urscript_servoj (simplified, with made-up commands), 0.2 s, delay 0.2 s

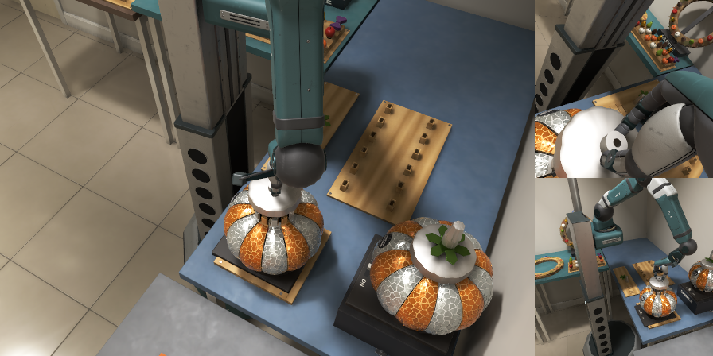R joints 62 52 97 69 -171, 224 -353 250, -9 -3 -100, -36 93 0, 10, tips 15 29 125, 15 63 125, 6 45 63. Torso joints 935. Base. Camera 419 -863 978, -23 56 -79, 92 38 0
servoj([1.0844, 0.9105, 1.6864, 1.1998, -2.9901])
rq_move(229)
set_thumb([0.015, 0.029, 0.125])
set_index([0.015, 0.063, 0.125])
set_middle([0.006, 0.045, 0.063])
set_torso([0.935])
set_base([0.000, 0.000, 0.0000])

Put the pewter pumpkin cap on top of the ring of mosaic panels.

servoj([1.0848, 0.9949, 1.6504, 1.1492, -2.9906])
rq_move(255)
set_thumb([0.016, 0.045, 0.120])
set_index([0.018, 0.049, 0.121])
set_middle([0.006, 0.044, 0.063])
